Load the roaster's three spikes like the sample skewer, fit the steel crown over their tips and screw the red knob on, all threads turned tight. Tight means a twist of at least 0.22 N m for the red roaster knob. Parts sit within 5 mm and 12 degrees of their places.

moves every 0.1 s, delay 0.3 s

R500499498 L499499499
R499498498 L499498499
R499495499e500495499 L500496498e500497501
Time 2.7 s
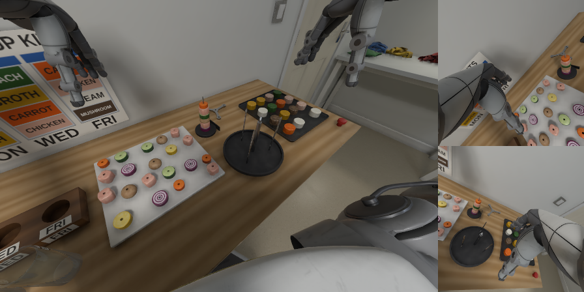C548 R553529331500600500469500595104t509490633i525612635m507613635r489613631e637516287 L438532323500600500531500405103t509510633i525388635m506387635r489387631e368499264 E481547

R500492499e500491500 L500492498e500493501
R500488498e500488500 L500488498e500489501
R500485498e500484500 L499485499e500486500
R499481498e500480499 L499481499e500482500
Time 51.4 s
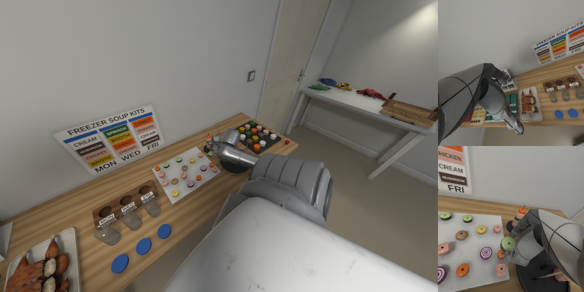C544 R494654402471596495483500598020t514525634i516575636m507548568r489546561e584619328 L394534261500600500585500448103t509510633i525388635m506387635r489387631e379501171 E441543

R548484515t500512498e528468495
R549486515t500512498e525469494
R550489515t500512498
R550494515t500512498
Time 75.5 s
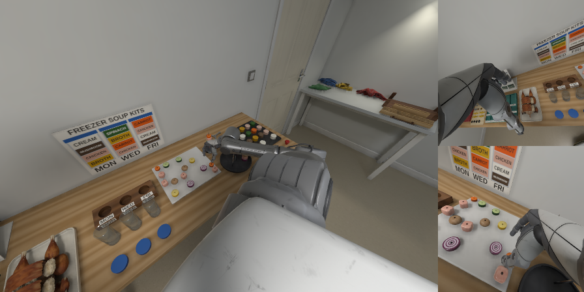C544 R483667401479596480433500574035t513516634i516586636m507547580r489544571e584606342 L394533261500600500585500448103t509510633i525388635m506387635r489387631e379500170 E441543

R500508498
hold
hold
R500499499
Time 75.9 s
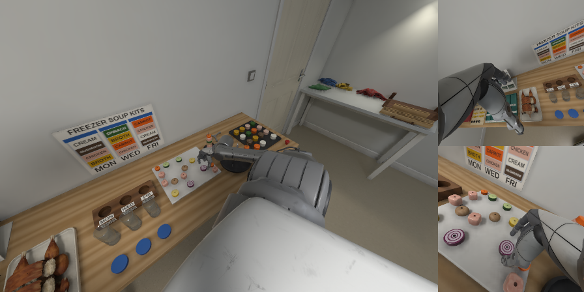C544 R477680399481596478426500567035t513516634i516586636m507547580r489544571e577612344 L394533261500600500585500448103t509510633i525388635m506387635r489387631e379500170 E441543

hold
hold
R500502499
R500506498t500502500i500498500
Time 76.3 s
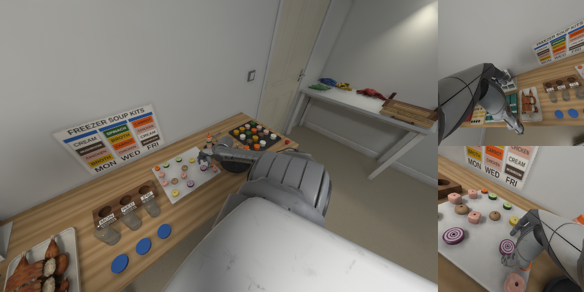C544 R477681399480596478426500567035t513516634i516586636m507547580r489544571e576612344 L394533261500600500585500448103t509510633i525388635m506387635r489387631e379500170 E441543

R500509498t501505500i500495500
R501508498t502508500i500491500
R501504499t502509500i500495500
R500501499t501502500i500495500
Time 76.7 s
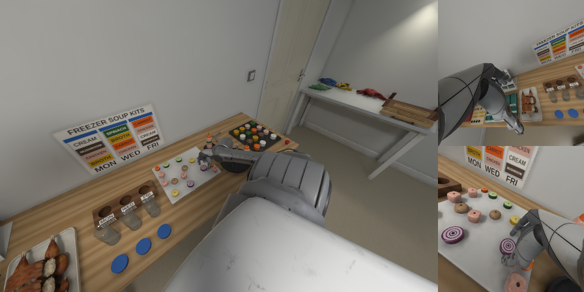C544 R477683399480596478426500567033t513517634i516585636m507547580r489544571e576613343 L394533261500600500585500448103t509510633i525388635m506387635r489387631e379500170 E441543

Rt500498500
Rt500502500i501493499m500500499r500500499
Rt500508499i501490498m500500496r500500497
Rt501511498i501490498
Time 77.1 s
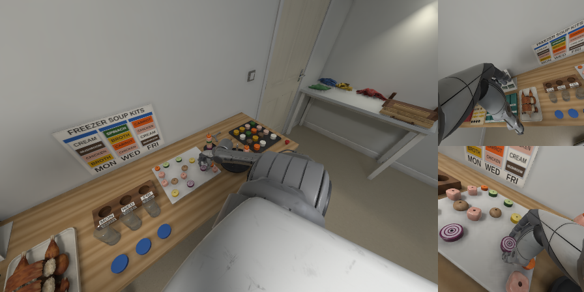C544 R477685399480596479426500567024t514523634i516579636m507547580r489544571e575614343 L394533261500600500585500448103t509510633i525388635m506387635r489387631e379500170 E441543

R501498499t501513498i501489498m500500496r500500497
R501492499t501513498m500500497r500500497
R502484500t501512498i501489498m500500497r500500497
R508472504500499500500t501511498m500500497r500500497
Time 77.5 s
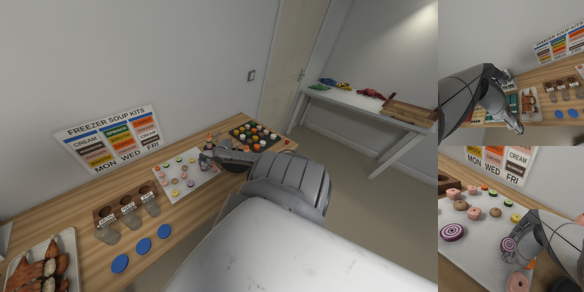C544 R477685399481596478426500567023t514523634i517576635m507547577r489544568e575614343 L394533261500600500585500448103t509510633i525388635m506387635r489387631e379500171 E441543

R516463509500498500500t501511498m500500497r500501497 L501499497
R522458515500498501500t501511498m500500497r500501497
R527458518500497500500t501511498m500500497r500501497
R530459520500496500500t501511498m500500497
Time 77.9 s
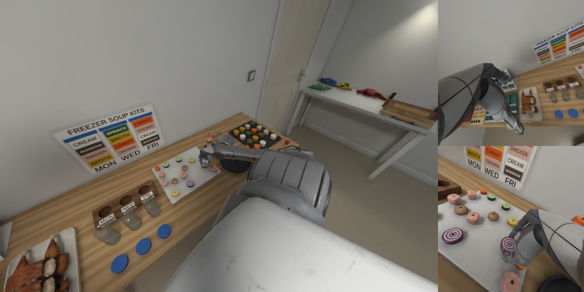C544 R480677401481596478426500567022t514524634i517576635m507547573r489544565e578610344 L394533261500600500585500448103t509510633i525388635m506387635r489387631e379500170 E441543

R532462522499496500500t501511498m500501498r500501498e514457511
R533465523499497500500t501511498m500501498
R535468524500497500500t501511498m500501499r500501499
R538473526500497500500t501511498
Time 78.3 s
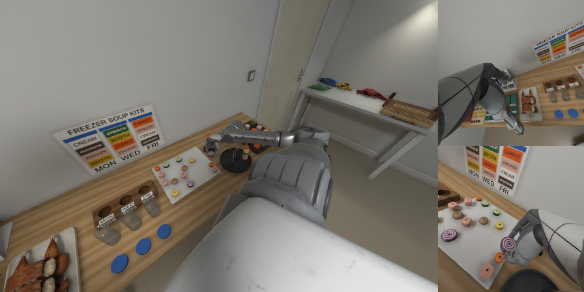C544 R491660409481596478423499563022t514524634i517576635m507547569r489545561e586592350 L394533261500600500585500448103t509510633i525388635m506387635r489387631e379500170 E441543

R539478527500497500500t501511498
R539486526500497499500t501511498
R537493525500497499500t501511498
R527499518t501511498
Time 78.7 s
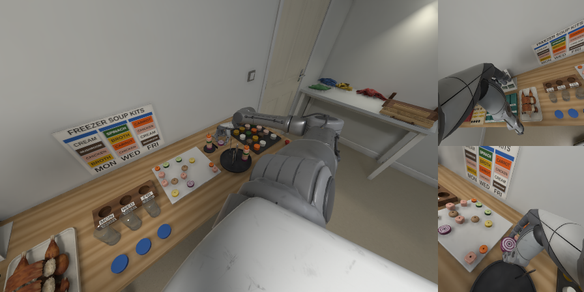C544 R507647420482596477420499560022t514524634i517576635m507548568r489546560e591579352 L394533261500600500585500448103t509510633i525388635m506387635r489387631e379501170 E441543

R516502510t501511498
R507502504t501511498
Rt501511498
R501499498t501511498
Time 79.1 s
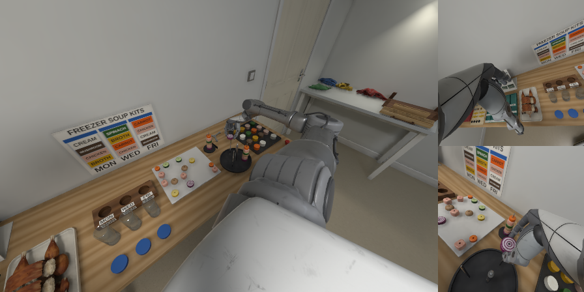C544 R520645429483596476418499557022t514524634i517576635m507548568r489546560e590579352 L394533261500600500585500448103t509510633i525388635m506387635r489387631e379501170 E441543

Rt501511498
Rt501511498
R500502498t501511498
R500505498t501511498
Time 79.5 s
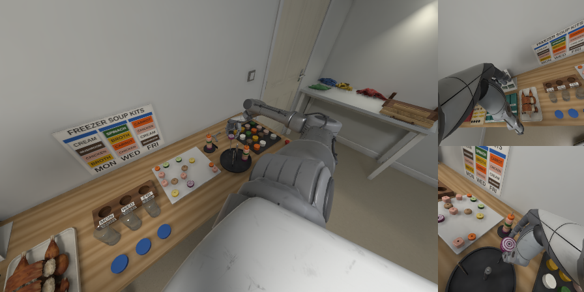C544 R522646430483596476418500557022t514524634i517576635m507548568r489546560e589580353 L394533261500600500585500448103t509510633i525388635m506387635r489387631e379501170 E441543

R500507498t501511498
R500509498t501511498
R500515498t501511498
R501522499t501511498
R501531499t501511498
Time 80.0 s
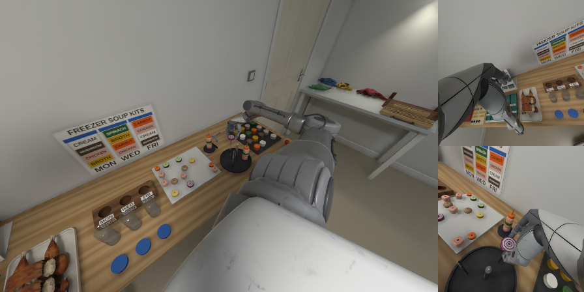C544 R522648430483596476418500557022t514524634i517576635m507548568r489546560e589581353 L394533261500600500585500448103t509510633i525388635m506387635r489387631e379501170 E441543

R500538499t501511498
R500542498t501511498
R500542498t501511498e481524501
R500539498t501511498e480522502
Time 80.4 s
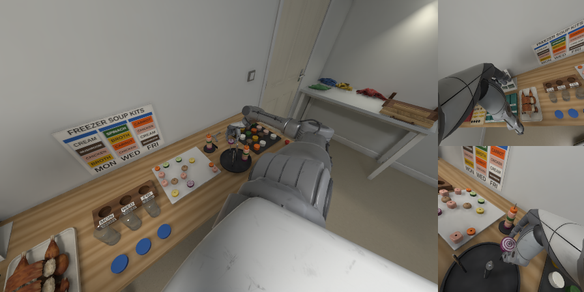C544 R522658430483596476418500557022t514524634i517576635m507548568r489546560e586588353 L394533261500600500585500448103t509510633i525388635m506387635r489387631e379501170 E441543

R500535499t500508498i500491498e479521502
R500526498t500503500i500497500
R500515498t500499500i500501500
R501506499
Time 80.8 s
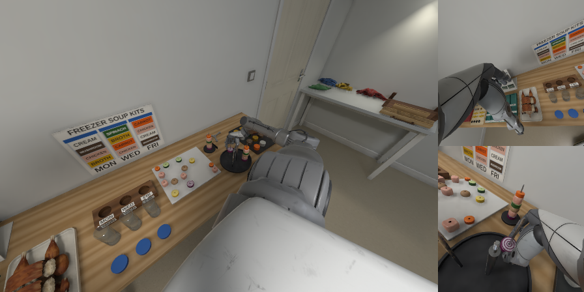C544 R522677430483596476418500557022t514524634i517576635m507548568r489546560e578599352 L394533261500600500585500448103t509510633i525388635m506387635r489387631e379501170 E441543

Rt500499500i501501500
R501499499500500500500
Rt499497500i500502500
Rt499495500i500504500
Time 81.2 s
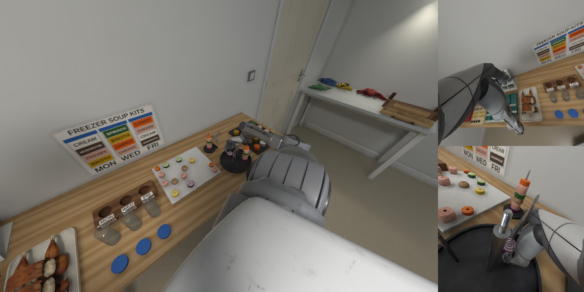C544 R522685430483596476418500557025t514522634i516578636m507548568r489546560e574604352 L394534261500600500585500448103t509510633i525388635m506387635r489387631e379501170 E441543

hold
Rt499495500i500502500
R501497498t500497500i500498500
R501492498
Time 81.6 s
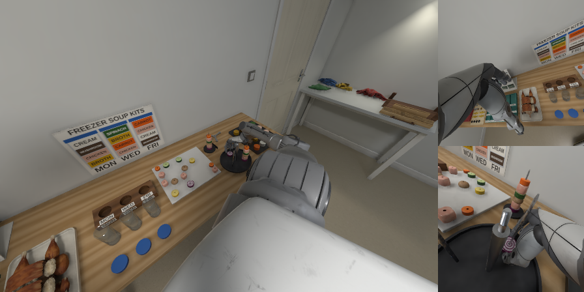C544 R522685430483596476418500557027t514521634i517580636m507548568r489546560e573604353 L394534261500600500585500448103t509510633i525388635m506387635r489387631e379501170 E441543

R500484498t500501500i500499500m500499503r500499503
R500470498t500503500m500499506r500499506
R500458499m500500506r500499506
R500451499m500500507r500499506
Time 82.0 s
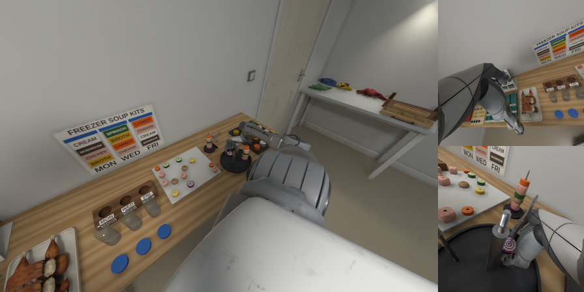C544 R522684430483596476418500557031t513517634i517580636m507548568r489546560e574603352 L394534261500600500585500448103t509510633i525388635m506387635r489387631e379501170 E441543

R500451498m500500506r500499505e517470504
R499461498m500499505r500499504
R497473496
R488485490
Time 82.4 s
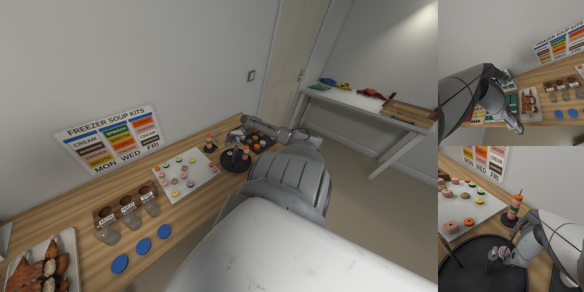C544 R522669430483596476418500557028t514520634i517580636m507548575r489545567e582594352 L394534261500600500585500448103t509510633i525388635m506387635r489387631e379501170 E441543

R477495483m500500501
R467503477
R460507472
R457509470
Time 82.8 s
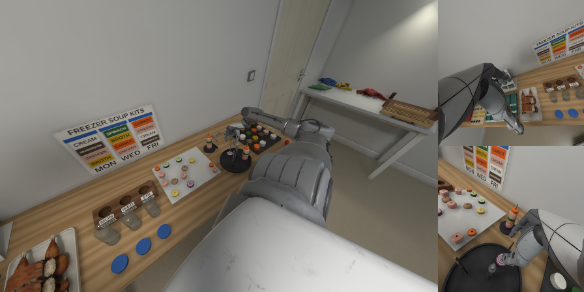C544 R519657429483596476418500557027t514520634i517581636m507547579r489544571e587586352 L394533261500600500585500448103t509510633i525388635m506387635r489387631e379501170 E441543

R457511470500499500500
R457512470
R458512470
R458513470
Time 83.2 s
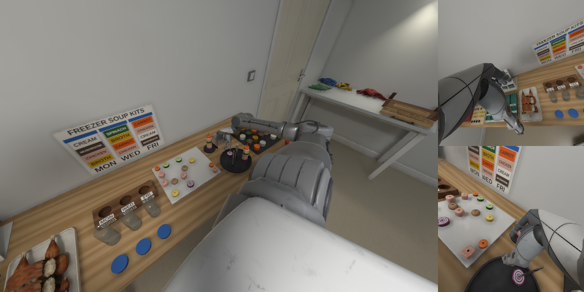C544 R503660418484596476418500557027t514520634i517581636m507547580r489544571e586587352 L394533261500600500585500448103t509510633i525388635m506387635r489387631e379501170 E441543

R458513471500499501500
R458513471
R457514470
R458514470
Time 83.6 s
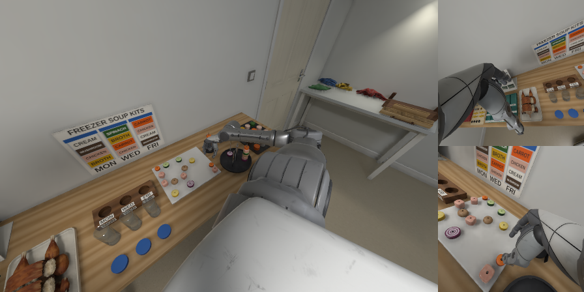C544 R484665406484596476417501556027t514520634i517581636m507547580r489544571e581595353 L394533261500600500585500448103t509510633i525388635m506387635r489387631e379501170 E441543

R458513471501499501500
R461512472
R465512475
R474509481
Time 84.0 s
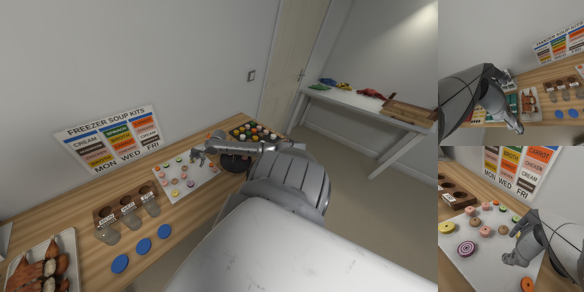C544 R466672394484596475417501556027t514520634i517581636m507547580r489544571e571608351 L394533261500600500585500448103t509510633i525388635m506387635r489387631e379500170 E441543

R484504488
R493501493
hold
hold
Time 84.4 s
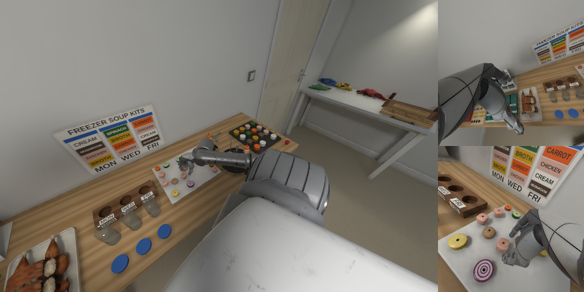C544 R451677385484596475416500555027t514520634i517581636m507547580r489544571e561619348 L394533261500600500585500448103t509510633i525388635m506387635r489387631e379500170 E441543

hold
R500505499
R500512499t500501500i499497499
R501514499t501505500i500494499
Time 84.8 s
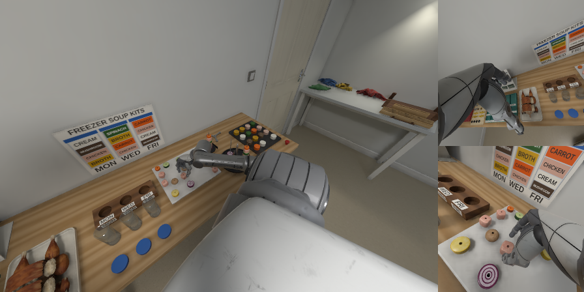C544 R449678383484596476416500555027t514520634i517581636m507547580r489544571e559620347 L394533261500600500585500448103t509510633i525388635m506387635r489387631e379500170 E441543

R501512499t501508500i499495500
R501507499t502510500i500496500
R500502499t501503500i500496500
Rt500499500i500495500
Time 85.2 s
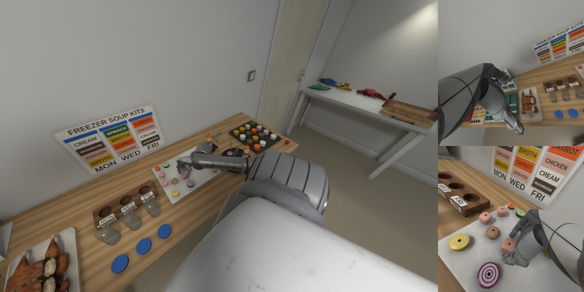C544 R449682383484596475416500555025t514521634i516578635m507547580r489544571e558622346 L394533261500600500585500448103t509510633i525388635m506387635r489387631e379500170 E441543

Rt500501500i501497500
Rt501507499i501494499m500500498r500500498
Rt501513497i501491497m500500496r500500497
R501498499t501511497r500500497
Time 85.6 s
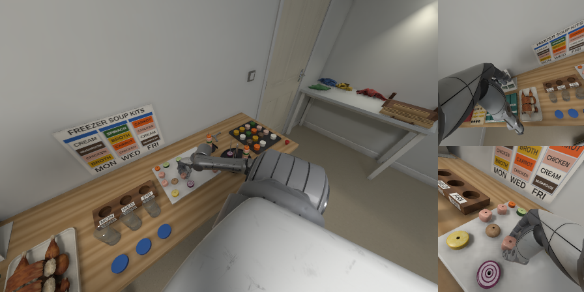C544 R449684384484596476416500555017t515527634i516574635m507547580r489544571e557623346 L394533261500600500585500448103t509510633i525388635m506387635r489387631e379500170 E441543

R502492499t501512497i501489497m500500496r500500497
R505484501t501511498m500500497r500500497
R514476508t501511498m500500497r500500497
R525469515t501511498m500500497r500501497
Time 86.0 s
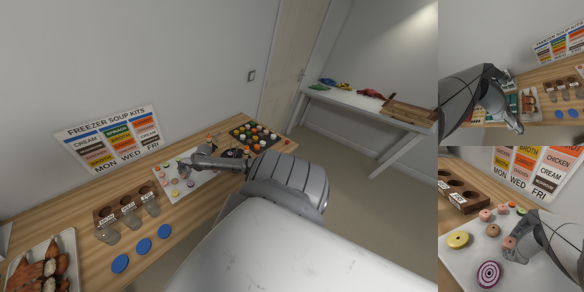C544 R449684383484596476416500555015t515529634i517573635m507547577r489544568e558623346 L394533261500600500585500448103t509510633i525388635m506387635r489387631e379500170 E441543

R533467520
R538469523t501511498m500500497r500501497
R540471525500501500500t501511498m500500497r500501497
R540473525t501511497
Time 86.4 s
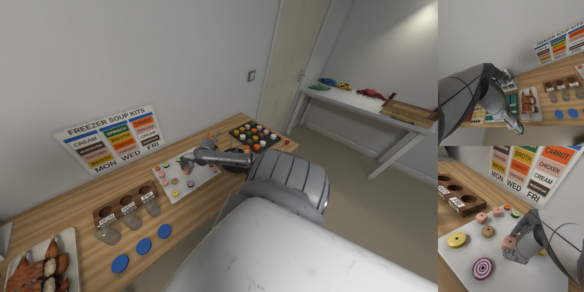C544 R455675387484596476417500555014t515529634i517573635m507547573r489544564e564616349 L394533261500600500585500448103t509510633i525388635m506387635r489387631e380500170 E441543

R540475525t501511497m500501498r500501498
R542476526499500499500e520464506
R542477527
R543478527
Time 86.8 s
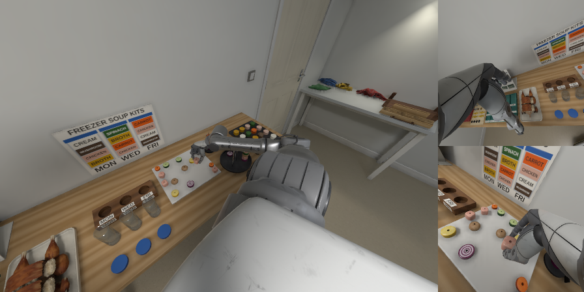C544 R471663398483596476417499556014t515530634i516573635m507547570r489546561e576600353 L394533261500600500585500448103t509510633i525388635m506387635r489387631e379500170 E441543

R543480527500501500500
R543481527
R544483527
R544485527500500499500t501511497m500501499
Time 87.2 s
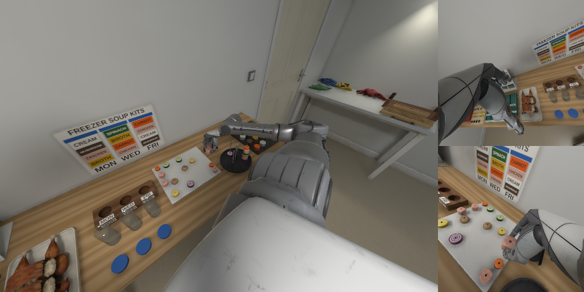C544 R489654410484596476417500556015t515530634i516573635m507548568r489546560e585585354 L394534261500600500585500448103t509510633i525388635m506387635r489387631e379501170 E441543

R542489526t500511497
R539492524t500511497
R529496518t500511498i501489498
R518499510t500511498
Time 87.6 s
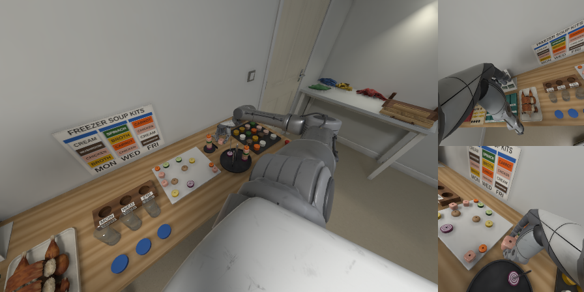C544 R508647422483596476418500557015t515530634i516573635m507548568r489546560e590579353 L394534261500600500585500448103t509510633i525388635m506387635r489387631e379501170 E441543

R509500503t501511498
Rt501511497
Rt501511497
Rt501511497
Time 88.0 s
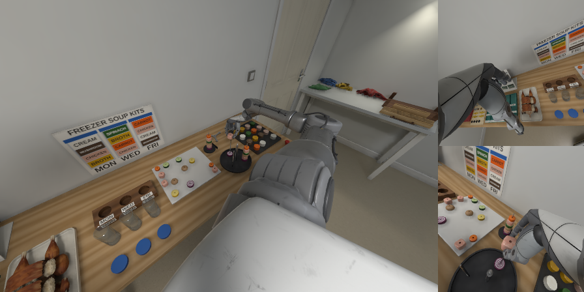C544 R521645430483595476418500557015t515530634i516573635m507549568r489546560e589580353 L394534261500600500585500448103t509510633i525388635m506387635r489387631e379501170 E441543

Rt501511497
R501501499t501511497
R501504499t501510497
R501507499t500510497
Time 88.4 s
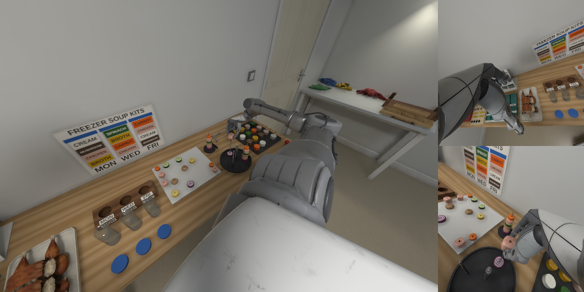C544 R522645430484596476418500557015t515530634i516573635m507549568r489546560e589580353 L394534261500600500585500448103t509510633i525388635m506387635r489387631e379501170 E441543

R501508499t500510497
R500512498t500511497
R500517498t500511498
R501527499501501500500t500511498
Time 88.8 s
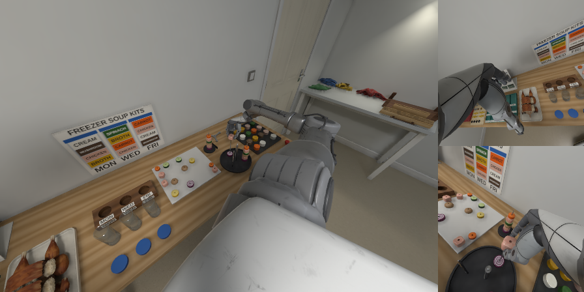C544 R522648430484596476418500557015t515529634i516573635m507549568r489546560e589581353 L394534261500600500585500448103t509510633i525388635m506387635r489387631e379501170 E441543

R501535498t500511498
R500539498t500511497
R500539499t500511497
R500538498t500511497
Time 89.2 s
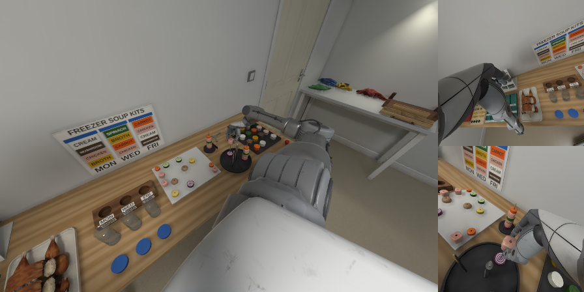C544 R522658430483596476418500557015t515529634i516573635m507549568r489546560e587586353 L394534261500600500585500448103t509510633i525388635m506387635r489387631e379501170 E441543

R501533498t500508498i501492498
R501524498t500503500i500497500e487512502
R500513499t500499500i500501500
R501505499
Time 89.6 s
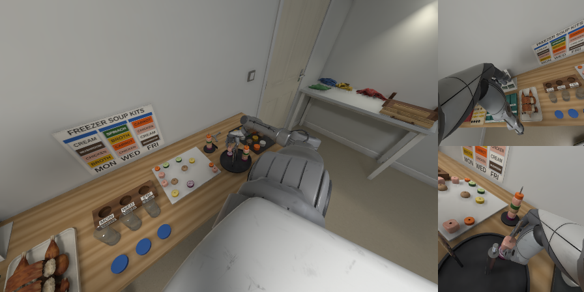C544 R522675430483596476418500557015t515530634i516573635m507549568r489546560e580597352 L394534261500600500585500448103t509510633i525388635m506387635r489387631e379501170 E441543

Rt500499500i500501500
hold
Rt499497500i500503500
Ri500503500
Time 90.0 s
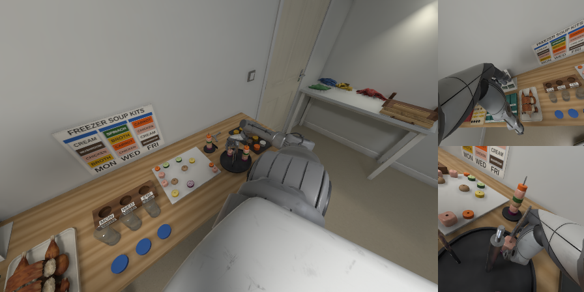C544 R522681430483596476418500557018t515528634i516575636m507549568r489546560e576601352 L394534261500600500585500448103t509510633i525388635m506387635r489387631e379501170 E441543

Rm500500501r500500501
R500498498t500498500m500499506r500498505
R500492498r500499506
R500485499m500500506r500499506
R500472499m499500506r500499506
